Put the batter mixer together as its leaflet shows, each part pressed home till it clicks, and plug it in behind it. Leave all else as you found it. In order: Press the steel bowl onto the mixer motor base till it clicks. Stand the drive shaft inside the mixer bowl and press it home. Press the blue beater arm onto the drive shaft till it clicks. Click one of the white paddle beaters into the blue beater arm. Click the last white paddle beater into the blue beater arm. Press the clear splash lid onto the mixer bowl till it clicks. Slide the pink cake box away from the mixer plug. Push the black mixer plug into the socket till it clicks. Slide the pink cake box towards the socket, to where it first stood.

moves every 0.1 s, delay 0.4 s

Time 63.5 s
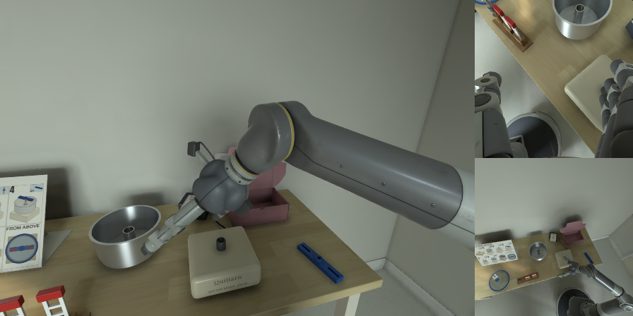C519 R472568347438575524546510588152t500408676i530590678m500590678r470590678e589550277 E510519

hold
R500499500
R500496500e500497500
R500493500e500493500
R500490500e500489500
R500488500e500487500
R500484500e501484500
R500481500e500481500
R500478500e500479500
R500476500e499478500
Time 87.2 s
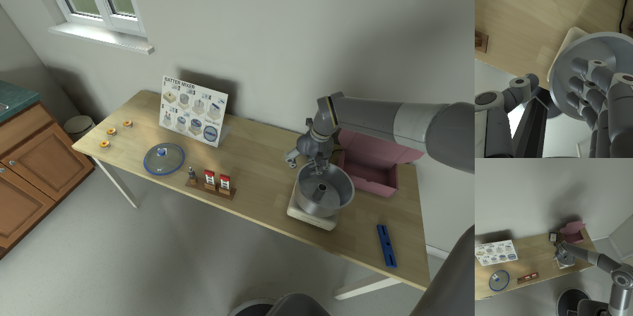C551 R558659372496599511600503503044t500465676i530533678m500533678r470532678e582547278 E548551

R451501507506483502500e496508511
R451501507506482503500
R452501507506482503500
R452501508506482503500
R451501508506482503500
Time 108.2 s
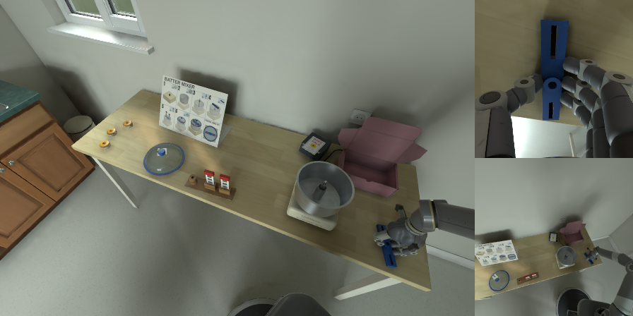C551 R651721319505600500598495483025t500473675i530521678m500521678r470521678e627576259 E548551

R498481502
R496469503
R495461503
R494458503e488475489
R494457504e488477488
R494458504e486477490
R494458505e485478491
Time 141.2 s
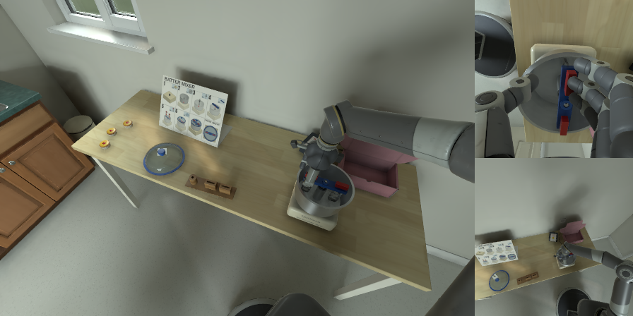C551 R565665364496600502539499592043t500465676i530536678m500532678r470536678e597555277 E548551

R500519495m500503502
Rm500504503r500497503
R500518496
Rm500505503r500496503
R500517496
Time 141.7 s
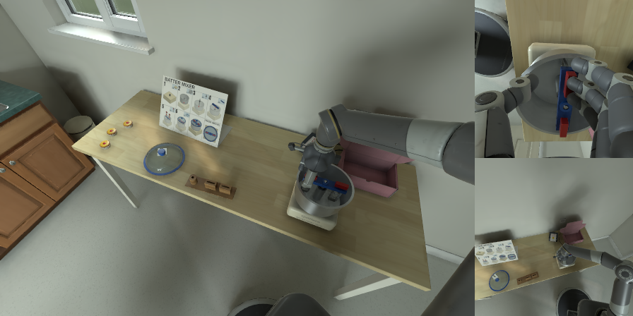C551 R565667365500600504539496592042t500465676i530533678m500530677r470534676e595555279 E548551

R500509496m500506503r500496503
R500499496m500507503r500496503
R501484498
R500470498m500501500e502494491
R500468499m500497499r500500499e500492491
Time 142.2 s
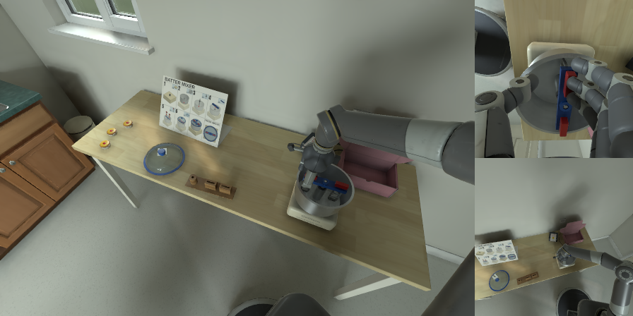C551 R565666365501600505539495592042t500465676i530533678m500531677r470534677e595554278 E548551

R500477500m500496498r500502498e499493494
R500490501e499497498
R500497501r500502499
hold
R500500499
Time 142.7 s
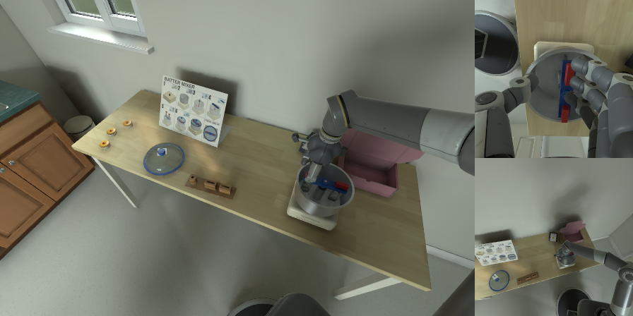C551 R565655363497600502540499592046t500465676i530533678m500535679r470530679e595551274 E548551

hold
B500500505
B500500513
B500500523
B500500532
R499500500 B500500541
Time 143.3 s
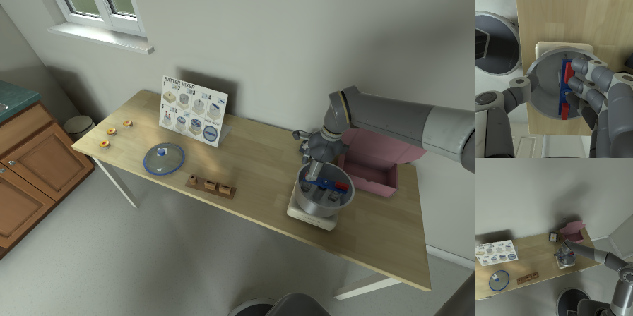C551 R565653363496600501540500592044t500465676i530533678m500532678r470532678e594550273 E548551

R499500500 B500500549
R498500500 B500500556
B500500562
B500500567
B500500572
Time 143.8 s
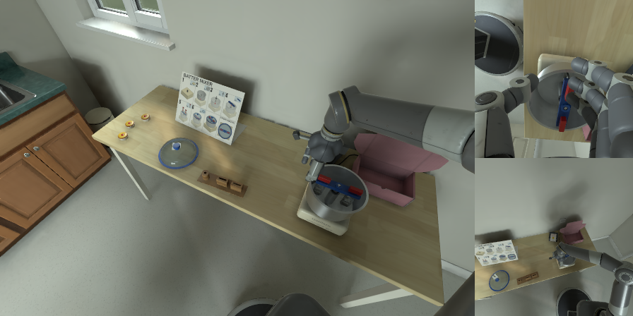C551 R565653363496600501540500592044t500465676i530533678m500532678r470532678e593550274 E548551

B500500576
R499500500 B500500578
B500500579
B500500580
B500500579
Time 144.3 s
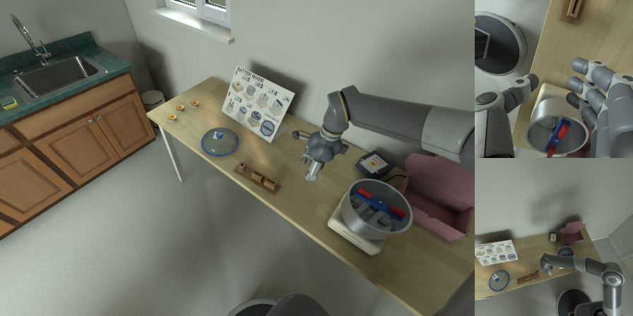C551 R565653363496600501540500592044t500465676i530533678m500532678r470532678e594550273 E548551

B500500577
B500500575
B500500570
B500500564
B500500558
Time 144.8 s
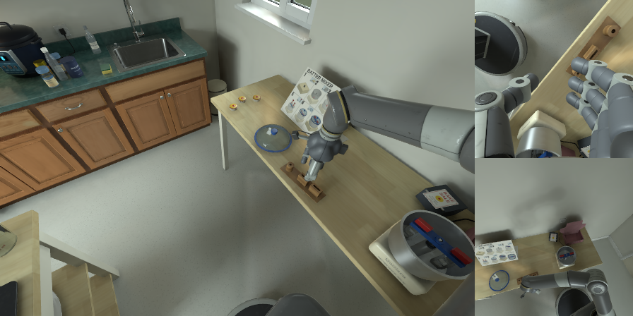C551 R564653363496600501540500592044t500465676i530533678m500532678r470532678e594550273 E548551

R501500500 B500500552
B500500544
R501500500 B500500536
R502499499 B500500527
B500500518
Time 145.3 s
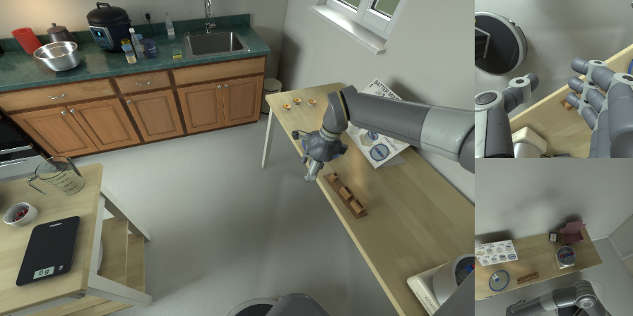C551 R564653363497600501540500592044t500465676i530533678m500532678r470532678e594550273 E548551

R502500499 B500500508
B503500497
R501500500 B509500483
B518500468
R503501501 B526499455
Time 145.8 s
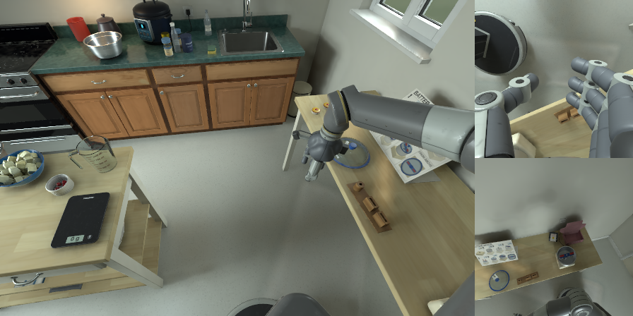C551 R565653363497600501540500592044t500465676i530533678m500532678r470532678e594550273 E548551

B533498444
R503500500 B537498436
B540498432
B542497429
B541497429
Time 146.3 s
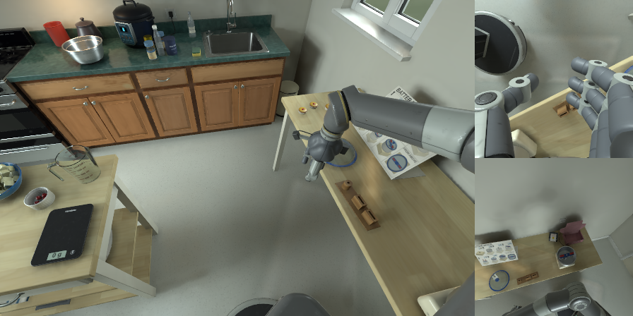C551 R565653363497600501540500592044t500465676i530533678m500532678r470532678e594550273 E548551

B539498435
B535498443
B529498450
B522499462
B514499478
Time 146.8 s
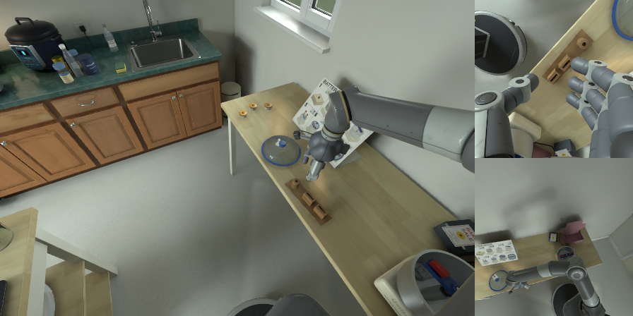C551 R566653363496600501540500592044t500465676i530533678m500532678r470532678e594550273 E548551

R497499499 B506499491
R496499499
hold
R500500500
hold
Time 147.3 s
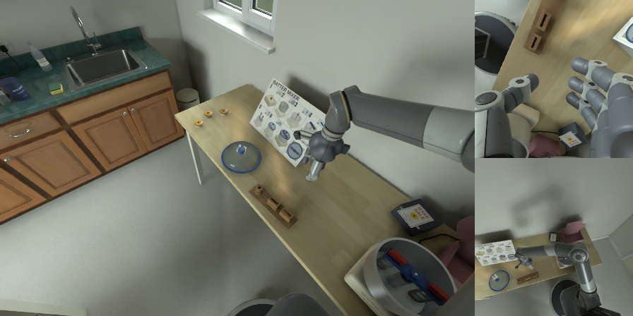C551 R565654363496600501540501592044t500465676i530533678m500532678r470532678e594550273 E548551

hold
hold
R494501505501503501500 B500500500
R486502512503506502500
R477503520505510503500
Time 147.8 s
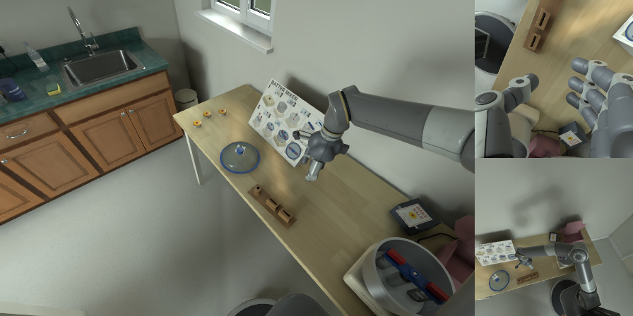C551 R565653363496600501540500592044t500465676i530533678m500532678r470532678e594550273 E548551

R470504526506513504500
R466504529507515505500
R465504531508516505500e490508517
R463504531508517505500e489508517
R463504532508517505500
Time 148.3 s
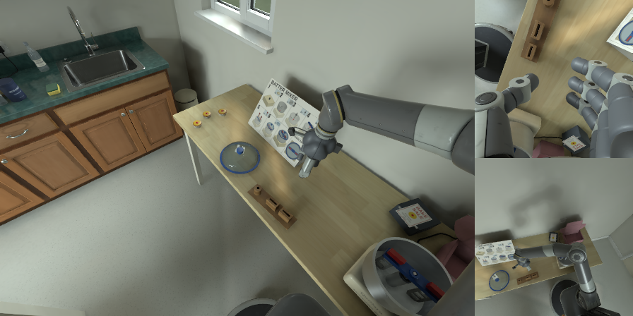C551 R559654368494600506548498588044t500465676i530533678m500532678r470532678e592551276 E548551

R463504532508516505500
R463505532509516506500
R463505532509516506500
R463504532509516505500e474507517
R463506532508516505500
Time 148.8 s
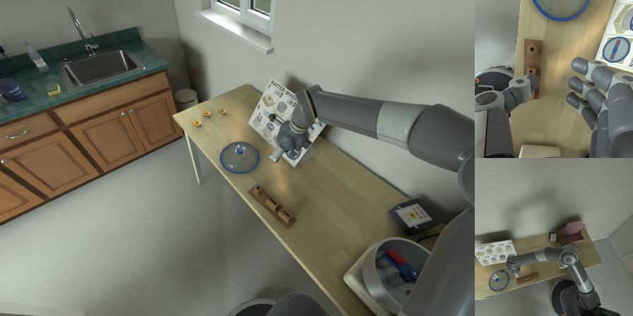C551 R540657385489597521572493569044t500465676i530533678m500532678r470532678e585556286 E548551

R464510532508516505500
R468517531508514504500
R472523529507512504500
R479529527505509503500
R485534524504506502500e480528519
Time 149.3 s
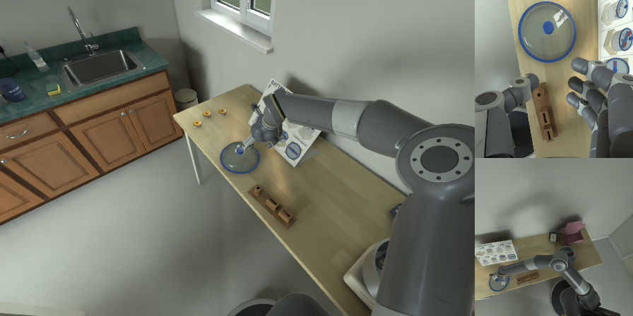C551 R519660404489592538590494543044t500465676i530533678m500532678r470532678e571560297 E548551

R491536519503504501500e486529517
R495535515502502500500e489527515
R498529511
R499521507
R501511503501500500500
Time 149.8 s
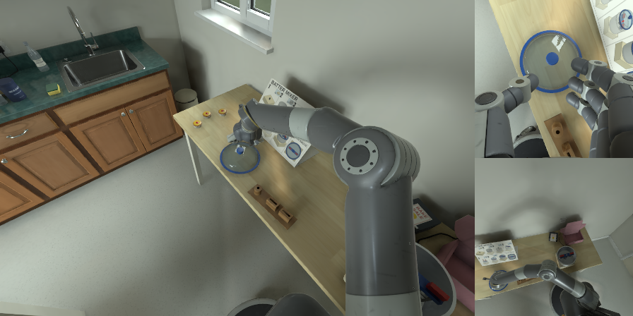C551 R505673419492587548597497523044t500465676i530533678m500532678r470532678e556572308 E548551

hold
hold
R500499500
Rm500501500r500501500
Rt500492503i500513503m500509503r500513503
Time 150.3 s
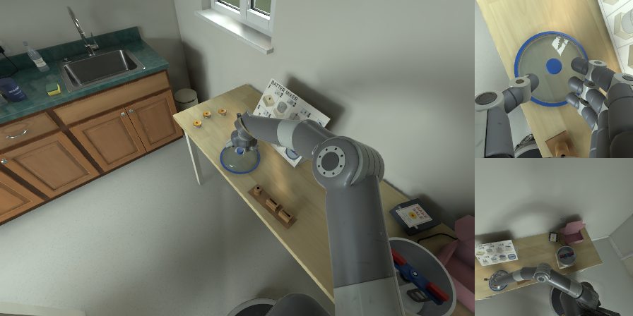C551 R504687424492587549598497521044t500465676i530533678m500532678r470532678e552583313 E548551

Rt500473506i500538503m500527505r500538503
Rt500455503i500574489m500545503r500574490
Rt500450497i500569483m500548497r500570483
Ri500554477m500534495r500555477
Ri500525485r500523486
Rt500491497i500514490r500513490
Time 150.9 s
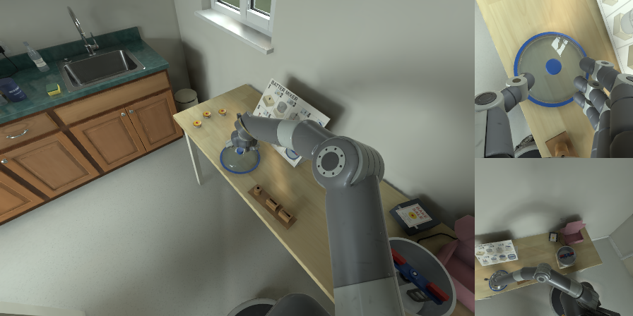C551 R504687425493587550598496521073t500452681i530555682m500548682r470555682e552583313 E548551

Rr500506495
R500501500t500502499m500497500
R500508503t500511500m500489500
R500518506
R500528509t500510499m500490499
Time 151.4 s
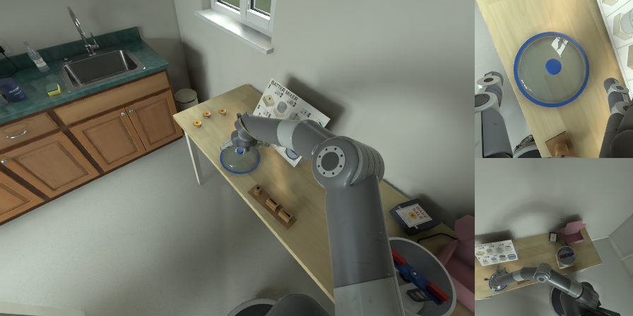C551 R504687425493587550598496521152t500409677i530623659m500590678r470621660e552583313 E548551

R500531512t500508499m500490499
R499530512t500507499m500497499
R498527512t500505500m500496500
R499522510t500500501m500492501r500499501
R499516508t500513503i500497503m500470501r500495504
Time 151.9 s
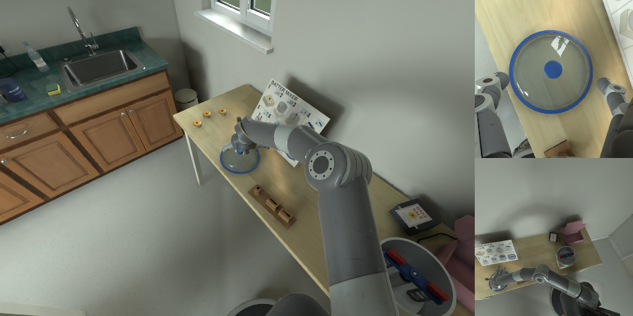C551 R504696428493587549598496521133t500421676i530625657m500577678r470624657e550589315 E548551

R499508505t500502500i500500499m500499500r500500499
Rt500515500i500498501m500483500r500498502
Rt500496498i500502498m500515499r500503497
hold
Rr500501499
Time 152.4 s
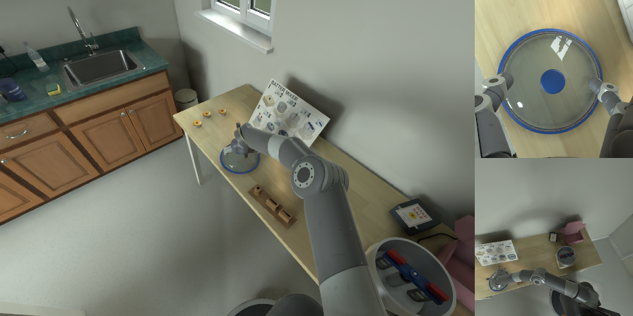C551 R503709433492587549598496521105t500429678i530624658m500557679r470622659e546604319 E548551

Rt500497499
Rr500503497
Rr500504496
Rt500527500m500480501
Rt500538500m500477501
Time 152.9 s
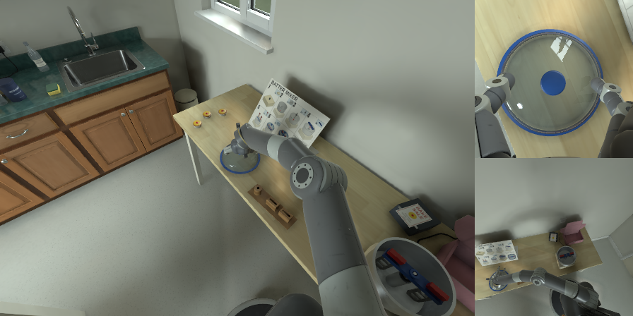C551 R503709434493587550598496521118t500428676i530625656m500569679r470621661e546605319 E548551

Rt500537500m500477501
Rt500526499m500477498
Rm500477497
Rm500478496
Rm500480496
Rt500505499m500482496
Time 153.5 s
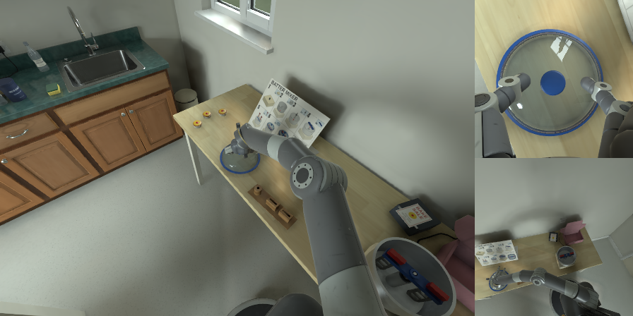C551 R503709434493587550598496521069t500457677i530625657m500550680r470621660e546605319 E548551

Rt500506498m500481494
Rt500508498m500480493
Rt500511497m500480492
Rt500513496
Rt500516496
